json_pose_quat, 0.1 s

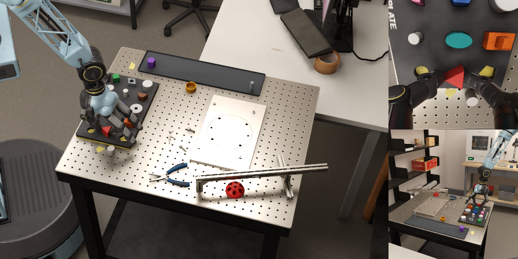R 396 -333 925, 5 -2 -100, 83 -56 5, 24, tips 0 -24 176, 30 106 171, 0 23 178, -30 105 171. Base. Camera 283 -1594 2383, 20 61 -76, 95 -30 1
{"arm": {"position": [0.396, -0.333, 0.925], "rotation": [0.022, 0.882, 0.471, 0.015], "gripper": 0.024, "thumb": [0.000, -0.024, 0.176], "index": [0.030, 0.106, 0.171], "middle": [0.000, 0.023, 0.178], "ring": [-0.030, 0.105, 0.171]}, "base": [0.000, 0.000, 0.000]}

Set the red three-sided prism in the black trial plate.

{"arm": {"position": [0.395, -0.333, 0.922], "gripper": 0.009, "thumb": [0.000, -0.020, 0.175], "middle": [0.000, 0.017, 0.176]}}
